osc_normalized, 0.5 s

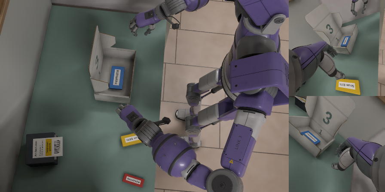R 386 -163 114, 14 3 -99, 97 19 14, 31, tips 15 24 124, 21 70 125, 4 70 125, -13 70 121. L 387 231 121, 1 -8 -100, -69 72 -6, 73, tips 15 -3 125, 21 -90 125, 4 -90 125, -12 -91 121. Base. Camera 383 586 1354, -3 -35 -94, -100 -8 6

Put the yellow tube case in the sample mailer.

[0.000, 0.000, 0.000, 0.000, 0.000, 0.000, 0.35, 0.000, 0.000, 0.000, 0.000, 0.000, 0.000, 0.000, 0.000, 0.000, 0.000, 0.000, 0.000, -0.106, 0.298, -0.250, 0.057, 0.061, -0.608, -0.53, 0.000, 0.000, 0.000, 0.000, 0.000, 0.000, 0.000, 0.000, 0.000, 0.000, 0.000, 0.000, 0.000, 0.000, 0.000]
